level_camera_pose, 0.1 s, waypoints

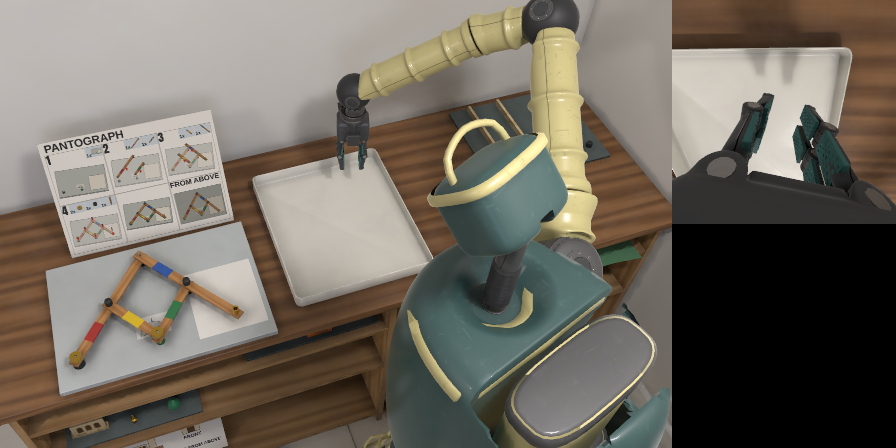R 55 1386 1343, 0 100 0, 100 0 3, 38. Base. Camera 1497, 1 78 63, 100 -1 0
R514846586500600500600500503038 B500500500

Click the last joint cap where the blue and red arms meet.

R514846586500600500600500504038 B500500430
